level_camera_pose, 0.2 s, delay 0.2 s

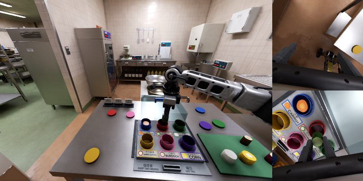R 153 312 359, 0 100 0, 32 0 95, 28. L -445 213 147, -5 99 13, 95 1 33, 110. Base. Camera 432, 0 45 89, 100 0 0
R538578340500600500532500595028 L389553287495599513595501533110 B500500500

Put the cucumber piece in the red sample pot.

R536578340500600500532500595026
